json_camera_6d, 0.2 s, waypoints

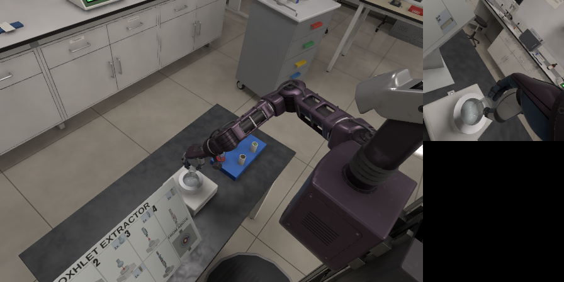R -67 94 987, -11 65 75, -96 -26 8, 20, tips 13 23 104, 20 56 105, 5 56 105, -9 34 55, -18 33 50. Base. Camera 1709, 12 -65 -75
{"arm": {"position": [-0.067, 0.094, 0.987], "rotation": [-0.250, 0.712, -0.655, -0.962, -0.261, 0.084], "gripper": 0.020, "thumb": [0.013, 0.023, 0.104], "index": [0.020, 0.056, 0.105], "middle": [0.005, 0.056, 0.105], "ring": [-0.009, 0.034, 0.055], "little": [-0.018, 0.033, 0.050]}, "base": [0.000, 0.000, 0.000]}

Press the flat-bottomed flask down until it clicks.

{"arm": {"position": [-0.067, 0.095, 0.988], "rotation": [-0.251, 0.713, -0.655, -0.962, -0.261, 0.084], "gripper": 0.015, "thumb": [0.013, 0.027, 0.103], "index": [0.020, 0.052, 0.104], "middle": [0.005, 0.054, 0.104], "ring": [-0.009, 0.034, 0.054], "little": [-0.018, 0.033, 0.049]}, "base": [0.000, 0.000, -0.001]}
